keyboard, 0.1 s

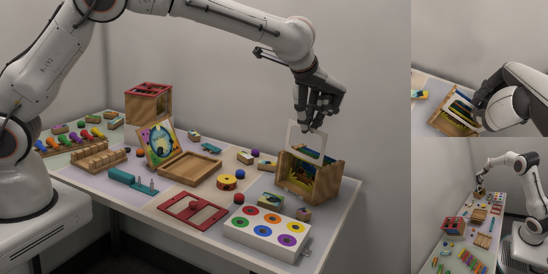R 299 359 969, 5 100 6, 75 -7 66, 0, tips 21 58 176, 33 77 178, 9 76 177, -15 61 79, -31 59 72. Base. Camera 581, 2 39 92, 100 -5 0

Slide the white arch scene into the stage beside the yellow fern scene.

> a1 f2 s1
